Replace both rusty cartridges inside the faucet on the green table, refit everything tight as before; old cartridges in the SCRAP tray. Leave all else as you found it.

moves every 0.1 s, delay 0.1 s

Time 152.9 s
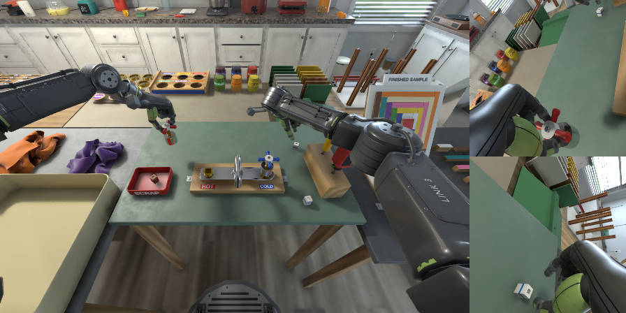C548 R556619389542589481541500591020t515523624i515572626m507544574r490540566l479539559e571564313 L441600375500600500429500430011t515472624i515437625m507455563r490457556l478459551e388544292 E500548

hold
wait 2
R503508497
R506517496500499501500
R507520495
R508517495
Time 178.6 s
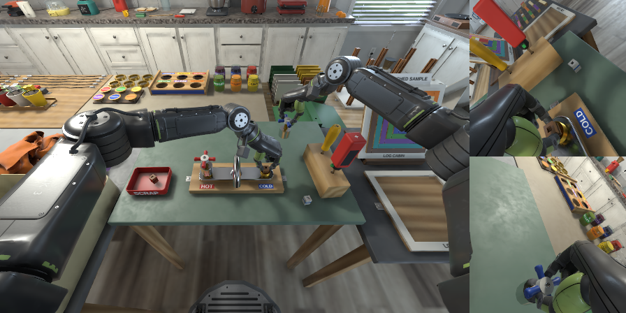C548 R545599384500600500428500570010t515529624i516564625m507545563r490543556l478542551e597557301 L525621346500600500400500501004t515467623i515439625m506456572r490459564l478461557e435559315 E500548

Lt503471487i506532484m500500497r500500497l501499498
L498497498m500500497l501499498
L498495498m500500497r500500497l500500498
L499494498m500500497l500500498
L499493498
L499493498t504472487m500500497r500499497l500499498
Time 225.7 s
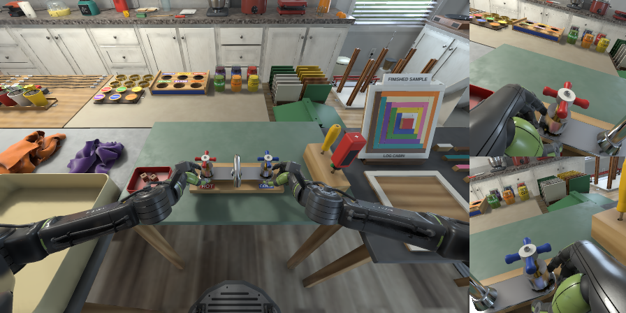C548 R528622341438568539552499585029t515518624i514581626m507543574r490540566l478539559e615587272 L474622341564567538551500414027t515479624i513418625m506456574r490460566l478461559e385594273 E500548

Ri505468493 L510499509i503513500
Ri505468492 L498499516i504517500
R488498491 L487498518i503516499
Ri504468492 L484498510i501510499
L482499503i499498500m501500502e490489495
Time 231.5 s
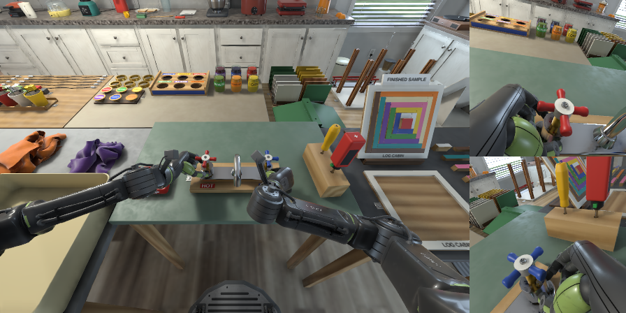C548 R527621344476568570595500532009t512531622i515565624m507544563r490543556l478541551e584609285 L474622347572567517523499403020t515477624i514429625m507455563r490457555l478458550e380584275 E500548

Rt500497500i500501500m500500499e494503500 L499499502t500503500i500497500
R495499507t501495501i500502500l500500499 Lt500504500i500495500
R496500505501499500500t505481502i501514501m500499505r500499502l501498503 Lt500517499i500483500m500501505r500502504l500502504
Rt507467501i501527500m500498507r500498507l501497504 Lt501527498i501478500m500501506l501503504
Rt506470500i502529498m500499509r500498505l500499505 Lt501522498i501484500m500500506r500502507l500501504
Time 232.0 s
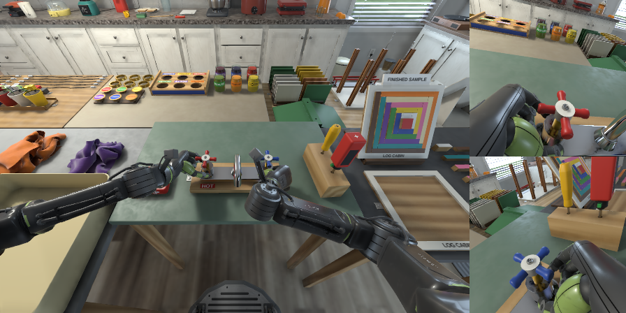C548 R526621346476567570595500532022t510523623i514575625m507544564r490543556l478542551e583610284 L474622348572567517523500403031t515484625i514421625m507455563r490457556l478458551e380584275 E500548

Rt502486500i500513499m500500506r500498507l500499503 Lt501509500m500500506l500500502
Rt500499500i500499500m500501504 Lt500498501m500500506r500500503l500500502
Rt499504501r500499504l500500502 Lr500500502
Ri500496501m500500502l500500502 Lr500500502l500500502
R502499499500499500500e501504495 L499498498500499500500
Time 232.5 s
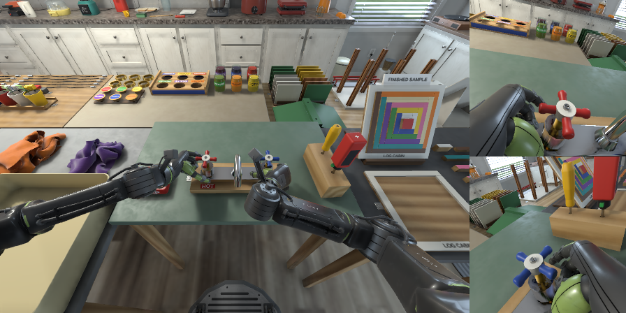C548 R526621346476567570594500533056t515498624i515596625m507543573r491540565l478539556e583610284 L474622347573567517523500403056t515502624i515405625m507456573r490459563l478460556e380584274 E500548

R507499497500491500500l500500502 L490496492500492500500r500500502l501500502
R513498495500482500500l501500502 L481492485500485501500l501500502
R519494492500473500500 L478483482501482501500r500501501
R523490491499467501500e572456469 L479474484500484501500l500500501
R525485491499464501500e572440465 L482461491498492504500l500501501
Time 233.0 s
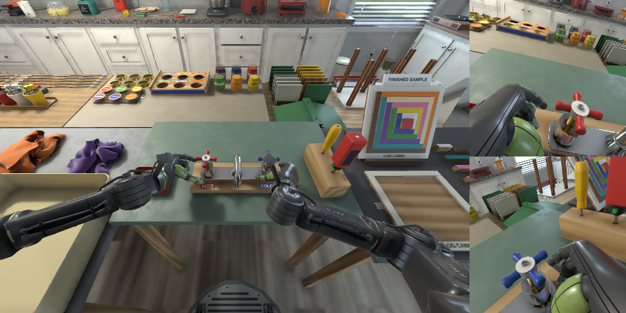C548 R530620344459567562583499556054t515499624i515594626m507543574r491540566l479539559e598605276 L467618343568567530541500409055t515501625i515405625m507456574r490459566l479460559e378584268 E500548

R524478492499465500500e560434465 L486450498497501508500
R520462495498477497500e537443481 L488444503495507511500
R517446498496488493500 L488443505493509513500
R514442502494493489500 L489453505493509514500
R514445504494493486500 L493466504494509512500
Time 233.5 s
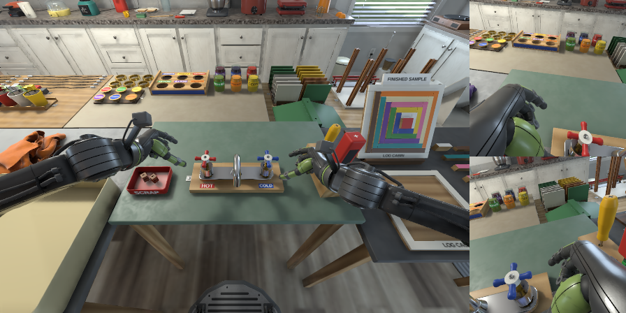C548 R540604340439572533546499589054t515499625i515594626m507543574r491540566l479540559e624575264 L457592342556579525540501408055t515501625i515405625m507456574r490460566l479461560e373569272 E500548

R511456504494492486500 L497481502496505507500
R508468504494493488500 L500493500499502502500
R504483501496496493500
hold
hold
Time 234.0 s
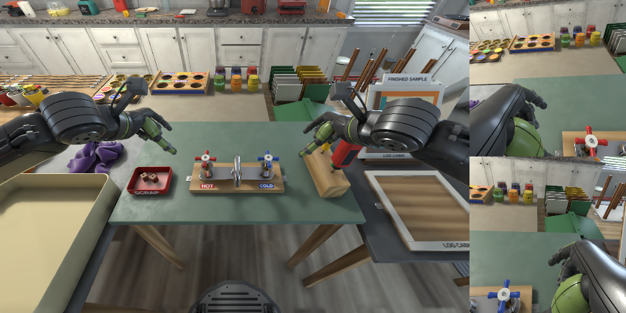C548 R546584341454587518536499593054t515499625i515594626m507543574r491540566l479540559e623564272 L455584343547587516532500405055t515501625i515405625m507456574r490460566l479461560e375564276 E500548

R500499499
hold
hold
hold
hold
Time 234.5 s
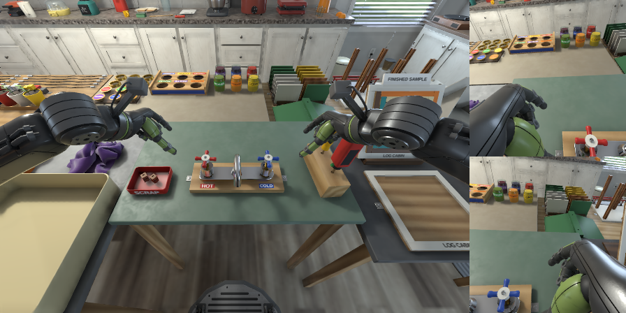C548 R546584341454587518536499593054t515499625i515594626m507543574r491540566l479540559e623564272 L455584343548586516532500405055t515501625i515405625m507456574r490460566l479461560e375564276 E500548

hold
hold
hold
hold
hold
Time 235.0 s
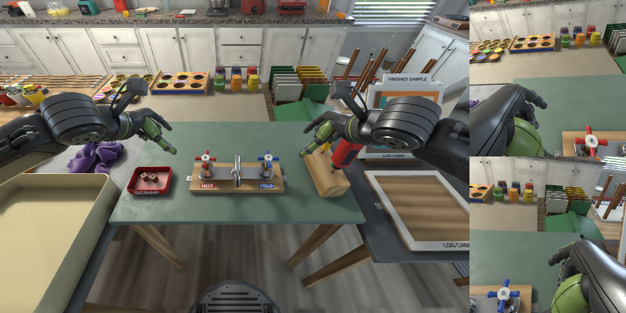C548 R546584341454587518536499593054t515499625i515594626m507543574r491540566l479540559e623564272 L455584343548586516532500405055t515501625i515405625m507456574r490460566l479461560e375564276 E500548

done
